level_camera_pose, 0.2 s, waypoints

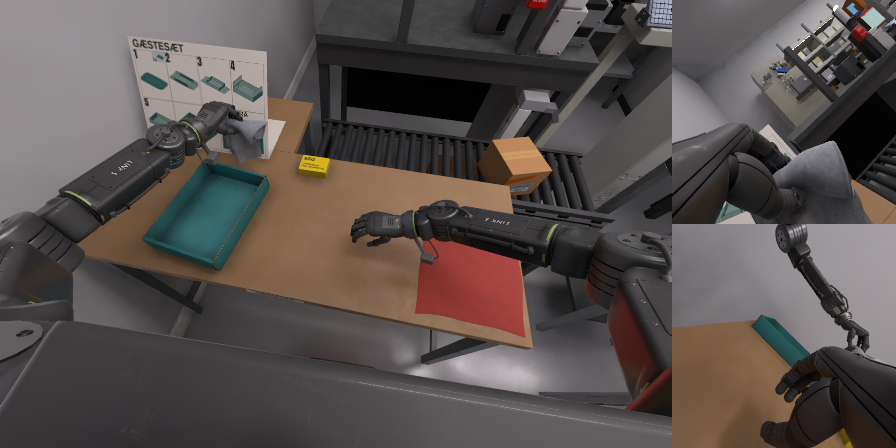R 69 620 323, -43 90 6, -89 -44 13, 29, tips 13 19 104, 17 61 105, 4 61 106, -10 61 102, -23 63 92. L -256 484 592, 27 78 57, -34 63 -70, 12, tips 15 -25 105, 18 -50 106, 3 -49 106, -10 -47 102, -23 -44 92. Base. Head 8 59. Camera 1472, 0 86 51, 100 0 0
R517655331457590506411456513029t500500500i500500500m500500500r500500500l500500500 L436621398527578557466563430012t500500500i500500500m500500500r500500500l500500500 B500500500 E500500

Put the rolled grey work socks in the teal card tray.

R517655331457590506411456513030 L435625398530577557465564432000t498492498i500505498m500503499r500501500
